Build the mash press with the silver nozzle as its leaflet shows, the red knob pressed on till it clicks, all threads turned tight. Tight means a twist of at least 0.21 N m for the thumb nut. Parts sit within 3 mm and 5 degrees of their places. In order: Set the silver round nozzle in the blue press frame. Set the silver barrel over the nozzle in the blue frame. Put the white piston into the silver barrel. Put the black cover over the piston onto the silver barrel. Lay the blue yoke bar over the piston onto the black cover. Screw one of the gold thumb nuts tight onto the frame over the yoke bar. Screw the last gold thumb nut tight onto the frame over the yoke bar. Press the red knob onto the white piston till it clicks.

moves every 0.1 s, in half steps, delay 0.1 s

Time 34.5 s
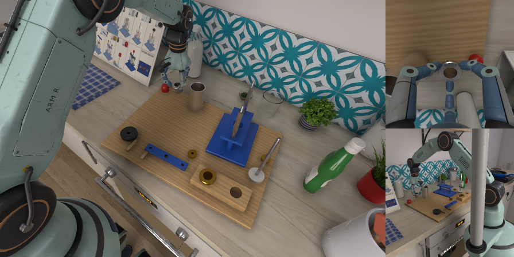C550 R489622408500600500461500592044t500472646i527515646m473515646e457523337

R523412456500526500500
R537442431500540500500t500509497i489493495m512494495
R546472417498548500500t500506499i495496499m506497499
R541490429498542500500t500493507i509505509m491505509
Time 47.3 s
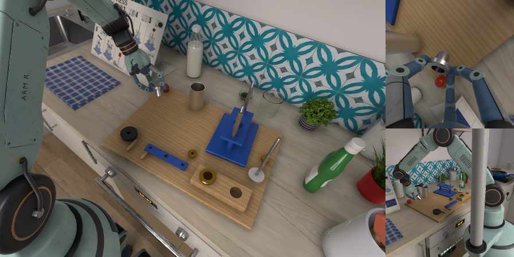C550 R466623400541590487416542534030t500447649i507505644m494505643e436517339

R519496487543558489500
R519500487541558489500
R519502487543560487500
R517506487543560487500
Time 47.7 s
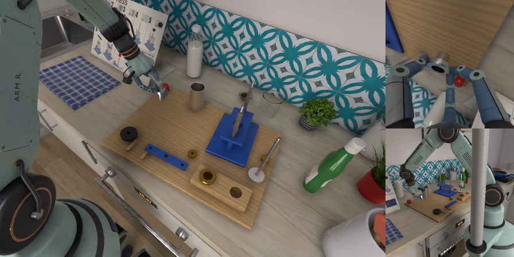C550 R471623398545589497444531577030t500447649i507505644m494505643e437513333

R515508487543558489500
R513514489541554489500
R511520491537548491500
R506526494523530494500
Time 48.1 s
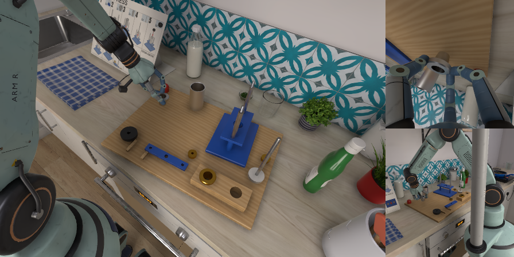C550 R474626395553584504484506599030t500447649i507505644m494505643e437511332

R504530496
R504520498
hold
hold
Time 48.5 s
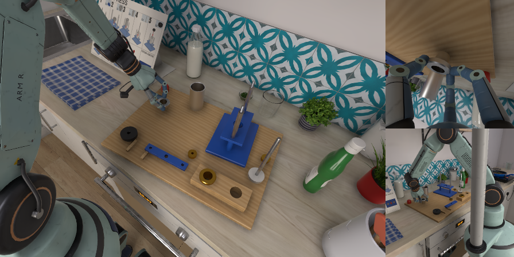C550 R475631395556583504493499600030t500447649i507505644m494505643e437514334

R498498500
hold
hold
R500502500
R500506500
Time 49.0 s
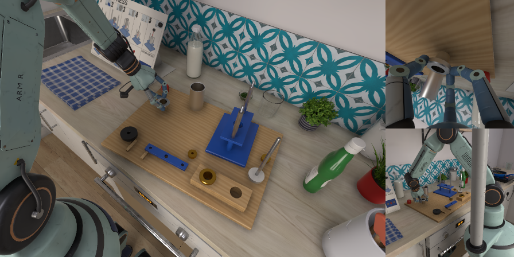C550 R475631394556583505493499600030t500447649i507505644m494505643e437514334

R500508500
R500510500
R500510500
R500510500
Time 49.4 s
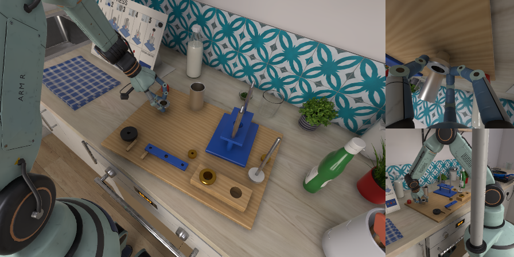C550 R475633395556583505493499600030t500447649i507505644m494505643e437515336

R500500500
R500498500
hold
hold
